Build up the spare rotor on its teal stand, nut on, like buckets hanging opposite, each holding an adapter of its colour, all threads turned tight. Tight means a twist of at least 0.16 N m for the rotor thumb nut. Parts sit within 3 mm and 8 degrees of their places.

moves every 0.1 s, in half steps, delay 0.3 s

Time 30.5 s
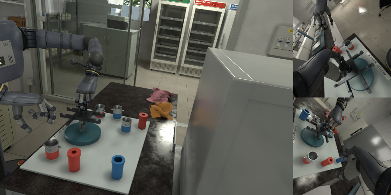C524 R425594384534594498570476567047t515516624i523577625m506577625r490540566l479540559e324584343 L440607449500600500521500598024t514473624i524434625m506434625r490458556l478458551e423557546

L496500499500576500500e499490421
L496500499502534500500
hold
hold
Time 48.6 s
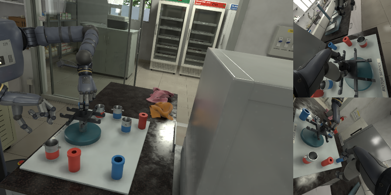C524 R425594383534594498570476567047t515516624i523577625m506577625r490540566l479540559e324583343 L440608449500600500467500595024t515472624i524433626m505434625r490459557l478459552e421541549

L498500500500590500500
L498500498500598498500
L498500498500602498500
L498500500500602500500e503496396
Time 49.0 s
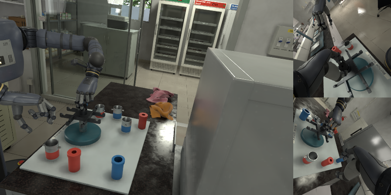C524 R425594384534594498570476567047t515516624i523577625m506577625r490540566l479540559e324583343 L440608449500600500523500597024t515472624i524433626m505434625r490458556l478458551e423558546

L496498499500572500500
L496498499502530500500
hold
hold
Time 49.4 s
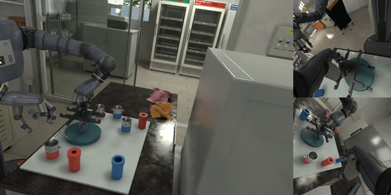C524 R425594384534594498570476567047t515516624i523577625m506577625r490540566l479540559e324583343 L440608449500600499583501555024t515473624i524433626m505434625r490458556l478458551e424562527

Lt502463485i497521493m501516493r500499500
L496498501502498498500t501482495i499510497m501508497
L496498501502492498500t500501500i500499500m499500500r500501500
L498498500500486498500t500501500i500498500m499498500r500501500
